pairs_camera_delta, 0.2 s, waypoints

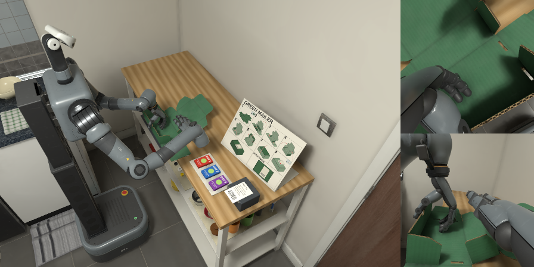R -123 0 1649, -54 36 76, -8 -92 39, 28, tips 58 103 74, 33 142 96, 6 153 102, -22 144 97. L -267 -41 1755, -36 80 48, -77 4 -64, 66, tips 16 -4 124, 27 -86 125, 6 -86 124, -16 -81 121. Base. Camera 2113, 0 -70 -71

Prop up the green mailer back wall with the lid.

R: position x=+1 y=-4 z=+28 rotation rx=-3.0 ry=-4.3 rz=+7.8 thumb thumb_x=+1 thumb_y=+0 thumb_z=+0 index index_x=-1 index_y=+0 index_z=+1 middle middle_x=+0 middle_y=+0 middle_z=+0 ring ring_x=+0 ring_y=+0 ring_z=+0 | L: position x=-5 y=+6 z=+6 rotation rx=-0.5 ry=-1.4 rz=+1.4 grip=-3 thumb thumb_x=+0 thumb_y=-2 thumb_z=+0 index index_x=+0 index_y=+1 index_z=+0 middle middle_x=+0 middle_y=+0 middle_z=+0 ring ring_x=+0 ring_y=+0 ring_z=+0 | base forward=-1 left=+0 turn_left=+0.0
